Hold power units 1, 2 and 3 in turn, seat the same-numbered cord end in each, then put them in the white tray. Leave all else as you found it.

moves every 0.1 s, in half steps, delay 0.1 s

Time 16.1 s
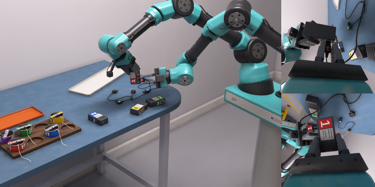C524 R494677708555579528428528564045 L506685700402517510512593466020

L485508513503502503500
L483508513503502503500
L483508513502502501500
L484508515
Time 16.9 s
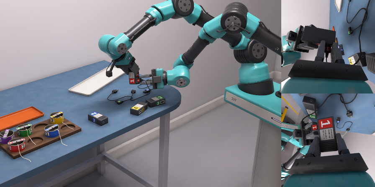C524 R493677709553580530427524564045 L502687703401513510509595469020

L503498495496502493500
L508496491496502493500
L510494491494500495500
L507496494497498497500
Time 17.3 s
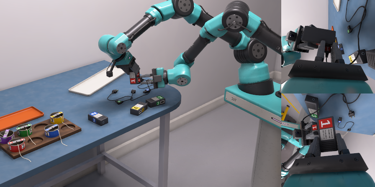C524 R494677708555579528428528564045 L503686702402516510512594467020

hold
hold
L499500498
L498500501501500502510
L498500501
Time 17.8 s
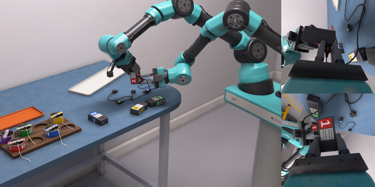C524 R494677708556578527429529564045 L504686702402518510513593466020

hold
hold
L502500499
L510498497
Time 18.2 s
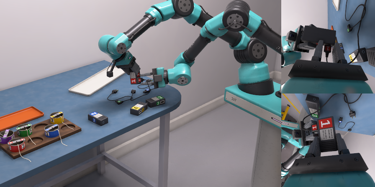C524 R494677708556578528428528564045 L504686702402517510513593466030

R501498502 L521496494
R498488507497502503500 L538490489
R494472516493502504500 L553486480504498499500
R489450533488504508500 L564476462512494497500
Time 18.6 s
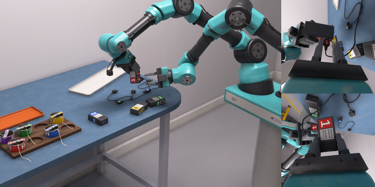C524 R494675709555580526428528564045 L510684700402517510513593466030

R484432544481504512500 L570468442521490494500
R484420551477506513500 L562466434527486492500
R484418553475506516500 L551468433531484491509
R482416551474504518500 L541468434533484492500
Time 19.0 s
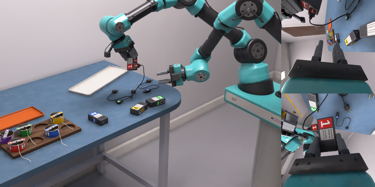C524 R490660719548587512428531562045 L524677688402520505519597483030

R480416552475504520500 L535470433533484492500
R482416551477504521500 L529472435531482491500
R482416551477502521500 L527472436531482491500
R480418552478502523500 L526472438533484490500
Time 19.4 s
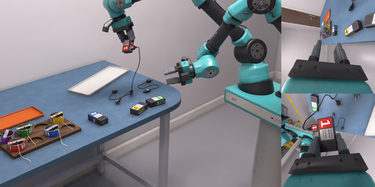C524 R486641731534594494425531558045 L532671673404526498526596511039

R475430551480504523500 L524476441533484490500
R468450555482504522500 L524476441531484493500
R459474558483504520500 L520476440531484493500
R455488559485506519500 L518476442533484490500
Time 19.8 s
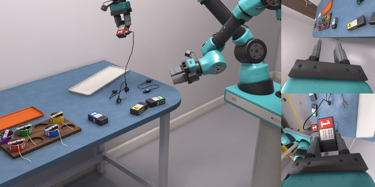C524 R481629741519596480421527556045 L537666661406532494529590534039

R453496560487506519500 L518478442533484490500
R452496562487504520500 L520478442531484491500
R451498560487504520500 L517480443531484491500
R450496563487504520500 L516480441533482490500
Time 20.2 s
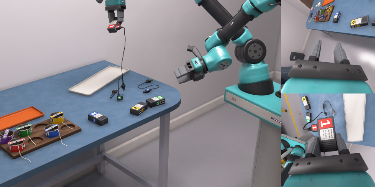C524 R471627755504595470420521556045 L541661649409541492529576558039

R450498563490504522500 L515486445531484491500
R452500562492504523500 L513494459523488493500
R451502560492504521500 L507502473515492495500
R451502560492504521500 L502502485508496498500
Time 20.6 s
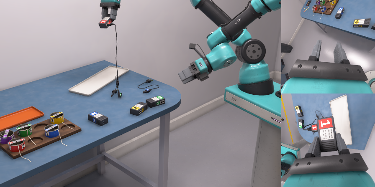C524 R459627770486591462418511557045 L545658637413548491525559577039

R453502560492504523500
R453500560494504523500
R453502560494504523500
R456510557496504522500
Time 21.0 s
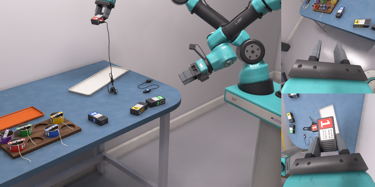C524 R448627783470586458419501558045 L545658636413549491524557579039

R466520554496504520500
R485546542494502514500
R505570532493500506500
R518590526494500502500
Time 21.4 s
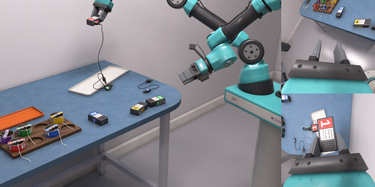C524 R443633793460580456420493560045 L545658636413549491524557579039

R526598524492500500500
R530598523492502500500
R530600523494502500500
R530598523494502502500
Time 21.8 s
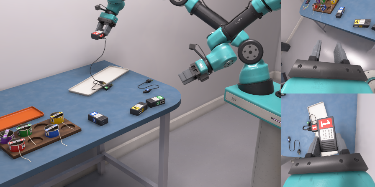C524 R448657799459577451420496560045 L545658636413549491524557579039

R528598523494502502500
R530598523494504502500
R531598520492504502500
R532598522492504502500
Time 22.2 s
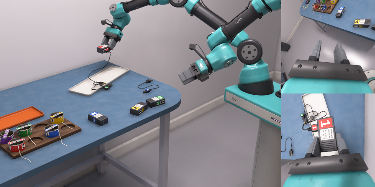C524 R455679804456574448422497562045 L545658636413549491524557579039

R530596523494504502500
R530598523496506501500
R527592521496506501500
R522574517
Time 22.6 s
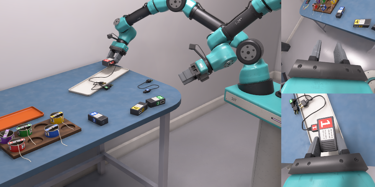C524 R460698808454571447424499565045 L545658636413549491524557579039

R514556511498502499500
R506532505
R502514501
R500506500
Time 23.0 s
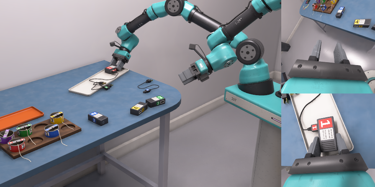C524 R464711811453571447425500566045 L545658636413549491524557579039

hold
hold
R499506498500500500512
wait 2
R500500500
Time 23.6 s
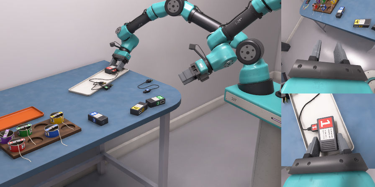C524 R464712811453571447425500566056 L545658636413549491524557579039

R502492501
R504480505
R506462505
R506442500
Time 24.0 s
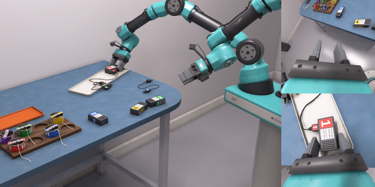C524 R464711811453571447425500566057 L545658636413549491524557579039

R503438474501500498500
R495452439503500497500
R489470414505500496479
R489482405505500494500
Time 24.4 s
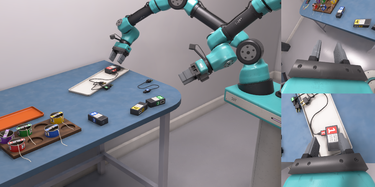C524 R464698805454572448425500566057 L545658635413549491524557579039

R488490403505498494500
R488496401505498494500
R487500400505500496500
R488502401505500496500
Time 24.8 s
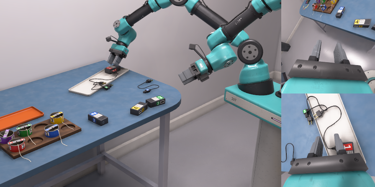C524 R462696786457575450425501566036 L545658636413549491524557579039

R488504403505500494500
R488508403505500494500
R490510417505500496500
R493512442503500497500
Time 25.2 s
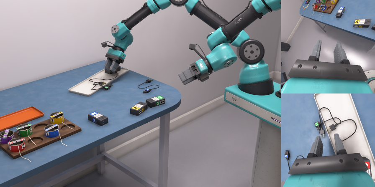C524 R459696762459578453425501566036 L545658636413549491524557579039

R496510464
hold
hold
hold
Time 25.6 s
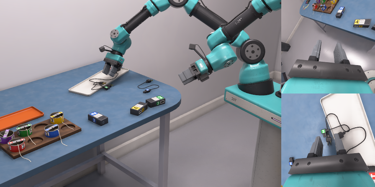C524 R458698753460580454425501566036 L545658636413549491524557579039

R499500498499506502483
R497498497495514504500
R494498493492522507500
R492498494490528507500
